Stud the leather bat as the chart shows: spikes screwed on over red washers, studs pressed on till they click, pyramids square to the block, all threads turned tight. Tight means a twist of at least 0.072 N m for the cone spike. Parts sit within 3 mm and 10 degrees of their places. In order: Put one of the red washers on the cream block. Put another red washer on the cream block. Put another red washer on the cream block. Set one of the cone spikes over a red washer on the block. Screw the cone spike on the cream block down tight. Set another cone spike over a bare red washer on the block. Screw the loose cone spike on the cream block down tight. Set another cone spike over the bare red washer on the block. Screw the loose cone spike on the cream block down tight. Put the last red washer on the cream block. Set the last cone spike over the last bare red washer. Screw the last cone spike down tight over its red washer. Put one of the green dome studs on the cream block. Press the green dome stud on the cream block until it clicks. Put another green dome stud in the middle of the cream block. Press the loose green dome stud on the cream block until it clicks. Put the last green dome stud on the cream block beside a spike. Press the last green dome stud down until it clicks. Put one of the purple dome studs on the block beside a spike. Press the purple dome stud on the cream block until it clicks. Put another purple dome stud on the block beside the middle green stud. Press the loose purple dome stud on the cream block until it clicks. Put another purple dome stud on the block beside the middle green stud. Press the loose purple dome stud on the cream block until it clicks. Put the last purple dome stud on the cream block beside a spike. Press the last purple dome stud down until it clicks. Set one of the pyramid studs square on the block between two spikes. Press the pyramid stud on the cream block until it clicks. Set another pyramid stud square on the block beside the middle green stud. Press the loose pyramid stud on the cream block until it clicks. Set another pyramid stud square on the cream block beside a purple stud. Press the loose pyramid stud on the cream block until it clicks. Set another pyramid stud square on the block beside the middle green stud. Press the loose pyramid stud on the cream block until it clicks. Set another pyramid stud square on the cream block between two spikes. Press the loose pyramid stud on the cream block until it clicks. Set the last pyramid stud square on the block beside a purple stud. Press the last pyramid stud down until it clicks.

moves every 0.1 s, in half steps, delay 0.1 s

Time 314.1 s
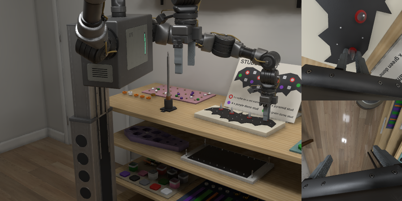C517 R524561524500600500538500592110e461488534 L639662687500600501528499596021e587573711

L500500500500390500500
L500500500498396499500
L499500502500434500500
L499500502500474500500
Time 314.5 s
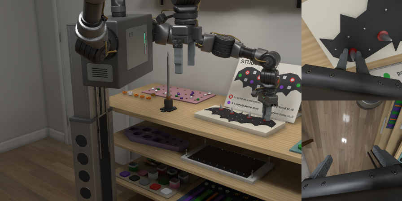C517 R524561524500600500538500592110e461488533 L639662687500600500464500593021e587575711

hold
L500500500500500500479
hold
hold
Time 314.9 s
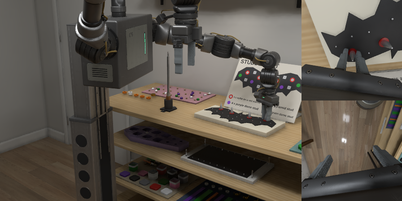C517 R524561525500600500538500592110e461488533 L638662688500600501459499591013e587575711

hold
L501500496498508499500
L501500496498546499500
L501498496500588500500e503482503
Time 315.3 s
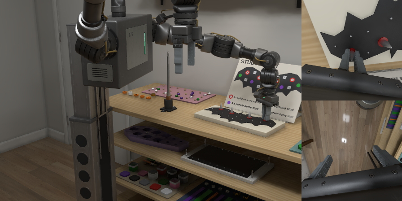C517 R524561525500600500538500592110e461488533 L638662688500600500464500593013e587574712

L501500496500608500500
L501500496500614500500
L501500496500612500500
L501500496500612500500
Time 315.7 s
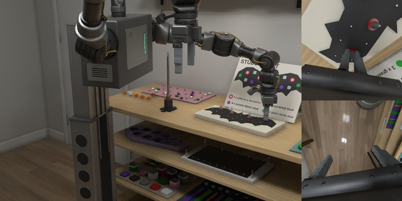C517 R523561525500600500538500592110e461488533 L638662688500600500548500588013e588571712

L501500496500614500500
L501498496500612500500
L501498496500614500500e504474501
L501498496498614499500
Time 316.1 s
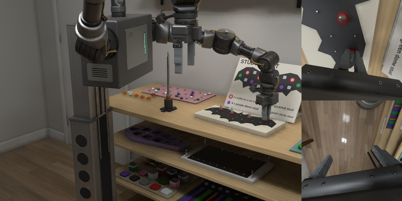C517 R523561525500600500538500592110e461488534 L638662688500600501597500525013e588567713

L501498496498614499500
L501498496500612500500e501492496
L501498496500614500500
L501498496500614500500e501498496
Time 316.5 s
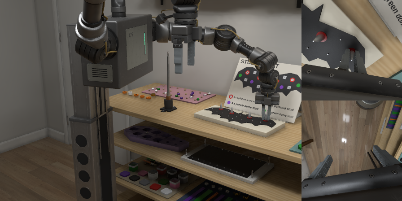C517 R524561525500600500538500592110e461488534 L638662688500600501589500455013e589564713

L501498496500612500500e498504499
L501498496500612500500
L501498496497614501500e501498498
L501498496497614501500e500502500
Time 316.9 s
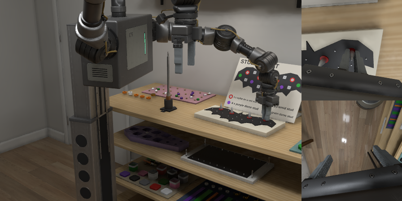C517 R524561525500600500538500592110e461488533 L638662688500600501528501404013e589564712

L501498496500614500500e498504499
L501498496498614499500
L501498496498612499500e502498501
L501498496498612499500e502502501
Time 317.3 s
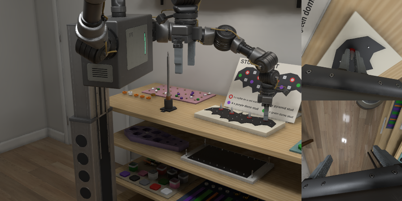C517 R524561525500600500538500592110e461488534 L638662688500600500449500414013e589564712

L501498496498612499500e501502503
L501498496498612499500
L501498496498614499500e502498501
L501498496500614500500e499504497
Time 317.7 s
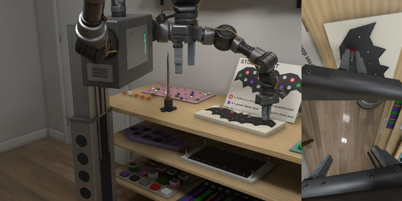C517 R524561525500600500538500592110e461488533 L638662688500600500402500478013e589564713

L501498496500612500500
L501498496500606500510
L501498496498566499509
L501498496498526499500
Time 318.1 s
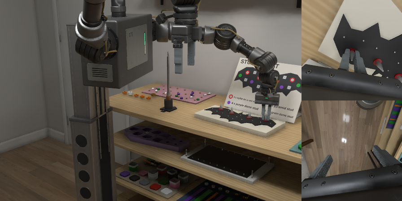C517 R523561525500600500538500592110e461488533 L638662688500600501414500552013e589562712

hold
hold
hold
hold
L499500502500454500500
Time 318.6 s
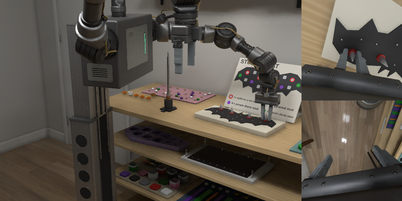C517 R523561525500600500538500592110e461488533 L639662687500600500417500556022e589561712

L500500500500410500500
L500500500500392500500
L500500500500388500500
L500500500500388500500
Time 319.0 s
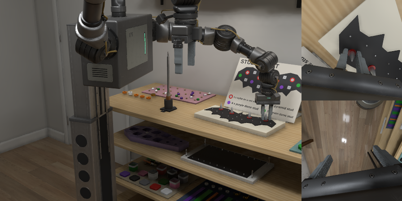C517 R524561525500600500538500592110e461488533 L639662687500600500403500476022e589566713

L500500500500390500500
L500500500500390500500
L499500502500390500500
L500500500500388500500
